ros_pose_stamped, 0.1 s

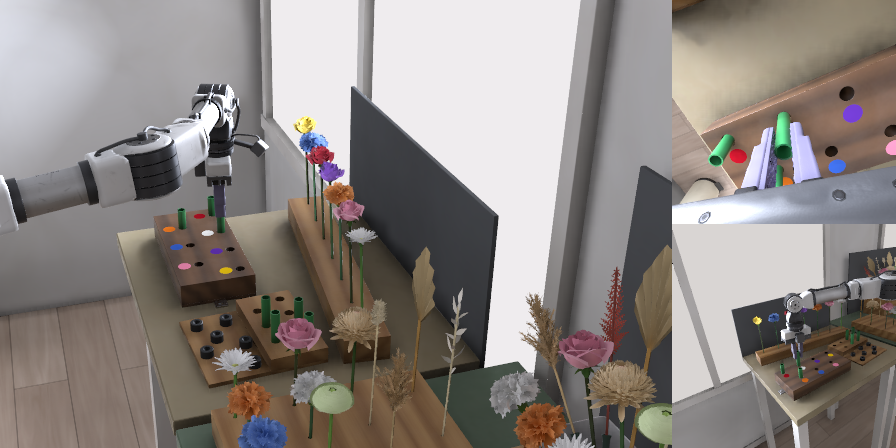R 698 434 97, 0 0 -100, 2 -100 0, 15. Camera 679 -1294 927, 13 88 -45, 99 -14 1
pose: {position: {x: 0.6977, y: 0.4342, z: 0.0973}, orientation: {x: -1.000, y: -0.008, z: -0.002, w: 0.001}}
gripper: {position: 0.0149}

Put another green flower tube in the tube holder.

pose: {position: {x: 0.6977, y: 0.4342, z: 0.0770}, orientation: {x: -1.000, y: -0.008, z: -0.002, w: 0.001}}
gripper: {position: 0.0101}
